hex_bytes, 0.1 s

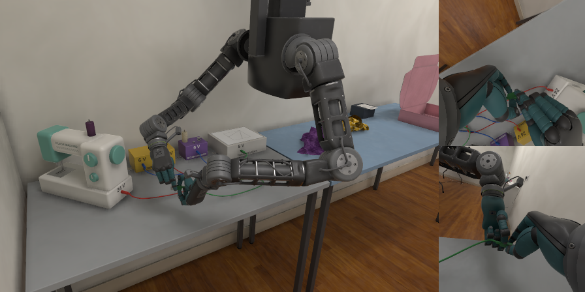R -146 519 844, 29 94 -17, 12 -21 -97, 0, tips 15 36 124, 17 53 125, 7 45 63, -10 43 55. L -133 529 858, -64 14 76, 1 -98 18, 6, tips 18 -31 107, 18 -61 108, 6 -43 74, -10 -41 66. Base. Camera 1443, 0 40 92, 100 -1 0

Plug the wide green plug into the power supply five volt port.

800800800800800800FEE800800800800800800800800800800800800800800800800800800F928008008007FE820802800800800800800800800800800
